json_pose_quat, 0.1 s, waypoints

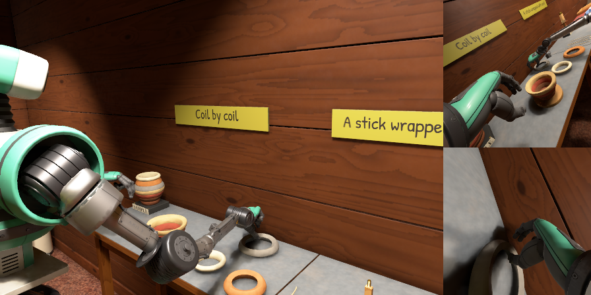R 687 -287 37, 51 -18 -84, 76 55 35, 36, tips 15 21 125, 24 72 125, 6 73 125, -10 40 66, -22 40 59. L 433 118 177, 26 -40 -88, -60 64 -48, 36, tips 15 -21 124, 24 -72 126, 7 -72 125, -10 -41 65, -21 -39 59. Base. Camera -281 -829 584, 80 56 -20, 57 -82 -4
{"right": {"position": [0.687, -0.287, 0.037], "rotation": [0.280, 0.471, 0.835, 0.050], "gripper": 0.036, "thumb": [0.015, 0.021, 0.125], "index": [0.024, 0.072, 0.125], "middle": [0.006, 0.073, 0.125], "ring": [-0.010, 0.040, 0.066], "little": [-0.022, 0.040, 0.059]}, "left": {"position": [0.433, 0.118, 0.177], "rotation": [0.052, -0.348, 0.904, -0.243], "gripper": 0.036, "thumb": [0.015, -0.021, 0.124], "index": [0.024, -0.072, 0.126], "middle": [0.007, -0.072, 0.125], "ring": [-0.010, -0.041, 0.065], "little": [-0.021, -0.039, 0.059]}, "base": [0.000, 0.000, 0.000]}

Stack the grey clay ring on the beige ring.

{"right": {"position": [0.688, -0.286, 0.029], "rotation": [0.276, 0.472, 0.835, 0.051], "thumb": [0.015, 0.023, 0.125], "index": [0.024, 0.071, 0.124], "middle": [0.007, 0.072, 0.125], "little": [-0.022, 0.040, 0.060]}, "left": {"ring": [-0.010, -0.041, 0.066]}}
